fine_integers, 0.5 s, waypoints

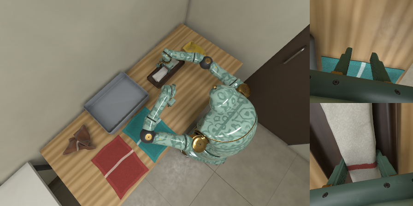R 727 -97 19, 0 -1 -100, 100 2 0, 55. L 489 160 121, -1 2 -100, -100 -1 1, 39. Base. Camera 273 464 1180, 25 -22 -94, -71 -70 -2
72692,-9710,1943,21949,22366,-118,5487,48925,15993,12110,-22316,22013,264,3924,0,0,0

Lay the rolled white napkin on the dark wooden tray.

72701,-9712,1957,22005,22313,-60,4487,48985,16052,12073,-22416,21993,338,3924,16,26,0
